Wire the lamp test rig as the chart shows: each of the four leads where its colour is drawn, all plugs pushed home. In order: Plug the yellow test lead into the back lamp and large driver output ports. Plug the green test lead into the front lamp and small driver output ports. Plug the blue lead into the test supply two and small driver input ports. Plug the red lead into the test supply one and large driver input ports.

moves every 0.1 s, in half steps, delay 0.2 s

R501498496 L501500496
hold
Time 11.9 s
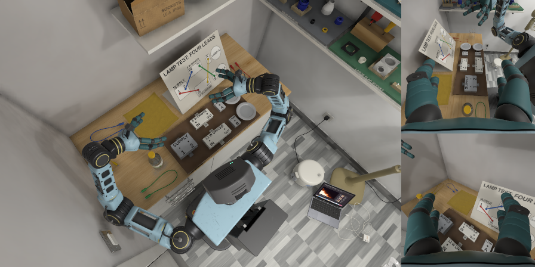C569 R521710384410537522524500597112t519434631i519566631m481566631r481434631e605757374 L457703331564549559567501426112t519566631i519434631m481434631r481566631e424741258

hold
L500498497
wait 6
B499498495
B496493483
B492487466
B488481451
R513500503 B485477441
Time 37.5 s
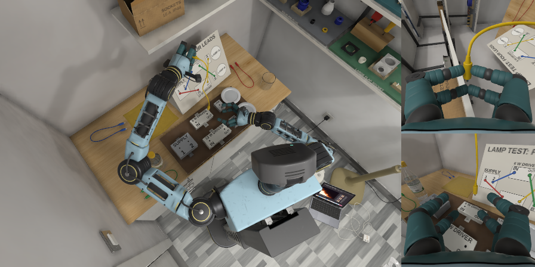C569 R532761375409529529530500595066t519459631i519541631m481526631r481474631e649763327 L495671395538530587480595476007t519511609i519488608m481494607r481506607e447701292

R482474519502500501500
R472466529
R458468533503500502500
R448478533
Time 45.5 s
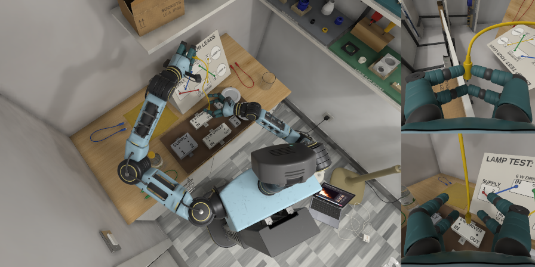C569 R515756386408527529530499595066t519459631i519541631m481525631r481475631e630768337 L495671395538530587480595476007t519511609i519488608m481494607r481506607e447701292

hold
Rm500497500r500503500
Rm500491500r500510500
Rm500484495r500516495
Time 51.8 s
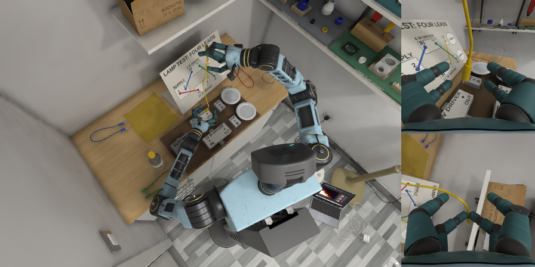C569 R510672391410534529465406502066t519459631i519541631m481508626r481492627e611710374 L514768384540511591592501460059t519538620i519462620m481463620r481537620e464764263

L495496481
L486492463
L480488448497500500500
L476484437489500504500
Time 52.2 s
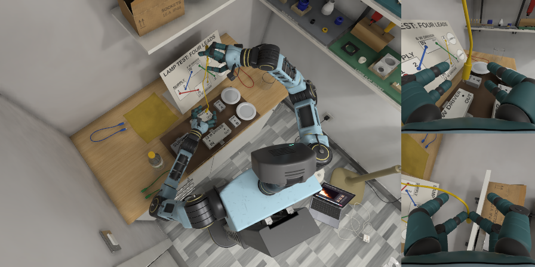C569 R510672391410534529465406502066t519459631i519541631m481508626r481492627e611710374 L513768383540511591592501460060t519538620i519462620m481462620r481538620e463764262

L476480437484500508500
L476476437480500509500
L478474441480500509500e455448464
L483478454484500508500
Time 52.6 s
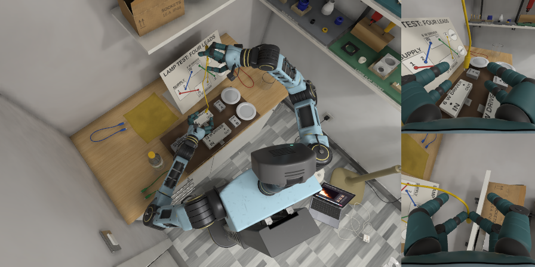C569 R510672390410534529465406502066t519459631i519541631m481508626r481492627e611710374 L508765372539518590592500460060t519538620i519462620m481462620r481538620e458760253

L489484468489500504500
L495490483
L499496492
hold
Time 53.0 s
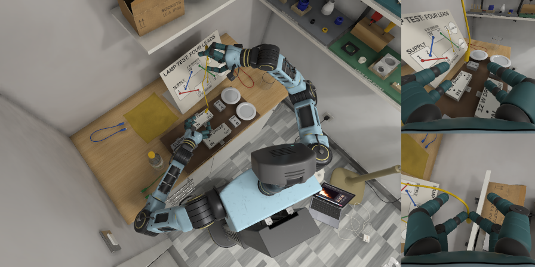C569 R510672391410534529465406502066t519459631i519541631m481508626r481492627e611710374 L505761364538528588592500460060t519538620i519462620m481462620r481538620e452752247

hold
Lt500495506i500505504m500505504r500495504
Lt500493507
Lt500496507i500505504m500505504r500495504
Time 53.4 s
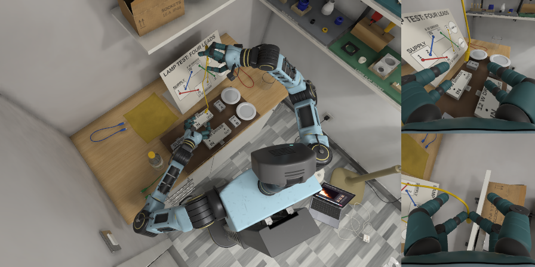C569 R510672391410534529465406502066t519459631i519541631m481508626r481492627e611710374 L505761364538528588592500460059t519538620i519462620m481462620r481538620e451751246

Lt500504505i500506503m500506503r500494503
Lt500509504i500503503m500506503r500494503
Li500500503m500506503r500494503
Li500498503m500506503r500494503
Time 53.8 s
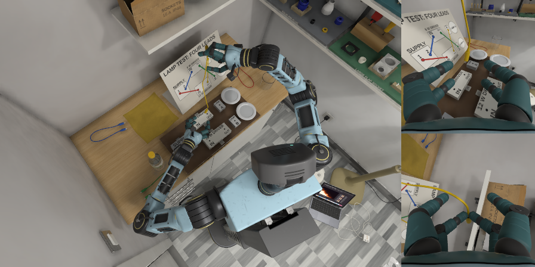C569 R510672391410534529465406502066t519459631i519541631m481508626r481492627e611710374 L505761364538528588592500460051t519536629i519468625m481468625r481532625e451751246

Li500496503m500506503r500494503
Li500495502
Li500495502m500501503r500499503
Li500494502m500499502r500501502
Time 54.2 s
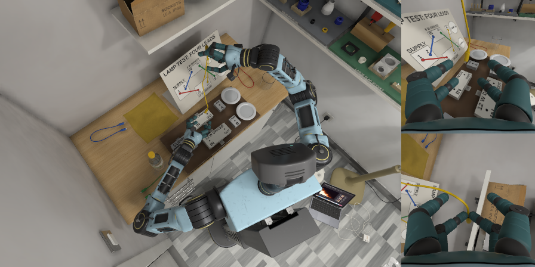C569 R510672391410534529465406502066t519459631i519541631m481508626r481492627e611710374 L505761364538528588592500460059t519542631i519467628m481474628r481526628e451751246

Li500495502
Lm500499501r500501501
hold
L503490502499500502500
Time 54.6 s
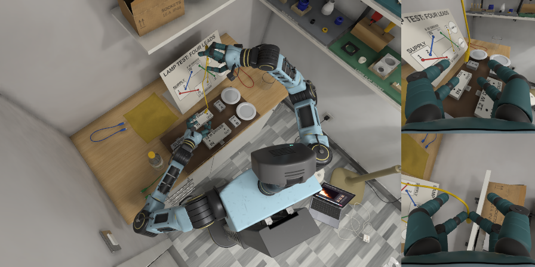C569 R510672391410534529465406502066t519459631i519541631m481508626r481492627e611710374 L505761364538528588592500460066t519542631i519460631m481475631r481525631e451751246

L508478509499500504500
L516462525498500512500
L525452543499500520500
L531460558499500524500
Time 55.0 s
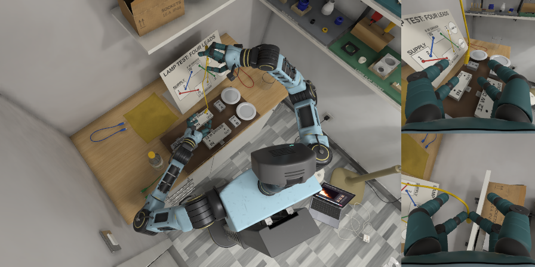C569 R510672390410534529465406502066t519459631i519541631m481508626r481492627e611710374 L505759365538529588592501460067t519542631i519459631m481474631r481526631e451752248

L535476566499500524500
L529492554
L521500537501500508500
L510502516
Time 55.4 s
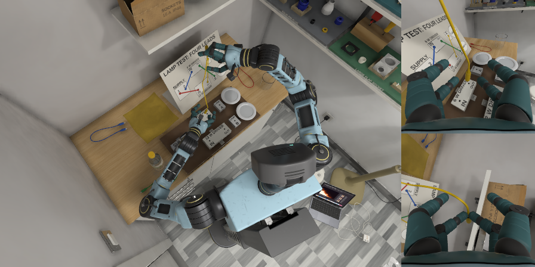C569 R510672391410534529465406502066t519459631i519541631m481508626r481492627e611710374 L510753376533535588591514460067t519542631i519459631m481474631r481526631e455756262

L505502504
hold
hold
hold
